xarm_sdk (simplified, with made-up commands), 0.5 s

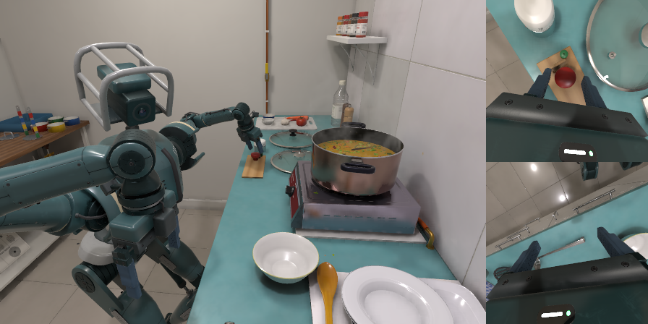R 325 -347 1046, 0 0 -100, 0 100 0, 110. L 248 526 915, 19 35 -92, 88 -48 0, 59. Base. Camera 603 -660 1411, -30 86 -41, 95 32 -3
right.set_servo_cartesian([324.9, -347.4, 1046.0, 180.0, 0.0, 180.0])
right.set_gripper_position(850)
left.set_servo_cartesian([248.3, 525.7, 914.7, 179.9, -23.4, 61.4])
left.set_gripper_position(454)
base.move(0.0, 0.0, 0.0)

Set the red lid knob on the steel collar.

right.set_servo_cartesian([324.9, -347.3, 1046.1, 180.0, 0.0, 180.0])
left.set_servo_cartesian([248.5, 526.3, 885.4, 180.2, -23.9, 61.3])
